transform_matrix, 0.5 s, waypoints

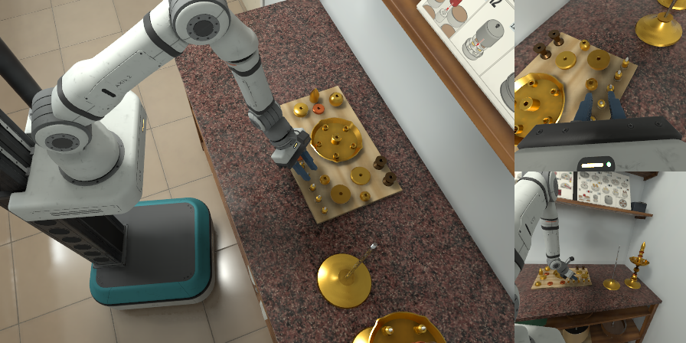R 622 -24 59, 52 -41 -75, -61 -79 0, 29. Base. Camera 456 -515 1060, 2 45 -89, 100 -8 -2
matrix: 0.593 -0.613 0.521 0.622 -0.457 -0.790 -0.410 -0.024 0.663 0.005 -0.749 0.059; gripper: 0.029
base: 0.000 0.000 0.000

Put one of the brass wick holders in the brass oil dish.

matrix: 0.593 -0.613 0.523 0.622 -0.456 -0.790 -0.409 -0.024 0.664 0.004 -0.748 0.045
